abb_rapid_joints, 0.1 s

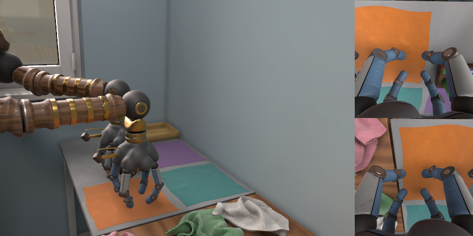R joints -6 -17 17 107 5 -90 -42, 395 -337 842, 0 0 -100, 85 53 0, 60, tips 0 -40 179, 40 0 179, 0 40 179, -39 0 179. L joints -30 12 -25 77 5 -89 -4, 435 -170 842, 0 1 -100, -53 85 1, 60, tips 0 40 179, 39 0 179, 0 -40 179, -40 0 179. Torso joints 629. Base. Camera -47 -1023 1341, 63 72 -30, 76 -65 3
T_ROB_R: MoveAbsJ [-6.5,-17.3,16.9,106.6,5.2,-89.8,-41.6], vmax, fine, tool0;
T_ROB_R: g_MoveTo 59.6;
T_ROB_R: Set_thumb [0.0,-39.7,178.7];
T_ROB_R: Set_index [39.5,0.0,178.8];
T_ROB_R: Set_middle [0.0,39.5,178.8];
T_ROB_R: Set_ring [-39.5,0.0,178.9];
T_ROB_L: MoveAbsJ [-29.6,12.5,-25.0,77.1,5.0,-88.6,-3.9], vmax, fine, tool0;
T_ROB_L: g_MoveTo 59.7;
T_ROB_L: Set_thumb [0.0,39.7,178.9];
T_ROB_L: Set_index [39.5,0.2,179.0];
T_ROB_L: Set_middle [-0.2,-39.6,179.2];
T_ROB_L: Set_ring [-39.6,-0.1,179.1];
Set_torso [628.7];
Set_base [0.0,0.0,0.0];

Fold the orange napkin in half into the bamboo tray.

T_ROB_R: MoveAbsJ [-6.5,-17.2,16.7,104.8,5.1,-88.0,-41.5], vmax, fine, tool0;
T_ROB_R: g_MoveTo 60.1;
T_ROB_R: Set_thumb [0.0,-39.7,178.9];
T_ROB_R: Set_index [39.9,0.0,178.9];
T_ROB_R: Set_middle [0.0,39.9,178.9];
T_ROB_R: Set_ring [-39.8,0.0,179.0];
T_ROB_L: MoveAbsJ [-29.7,12.5,-25.0,75.3,5.0,-86.8,-4.0], vmax, fine, tool0;
T_ROB_L: g_MoveTo 59.8;
T_ROB_L: Set_thumb [0.0,39.8,178.9];
T_ROB_L: Set_index [39.2,0.2,178.9];
T_ROB_L: Set_middle [-0.2,-39.7,179.1];
T_ROB_L: Set_ring [-38.9,-0.1,179.0];
Set_base [-0.1,0.2,0.0];
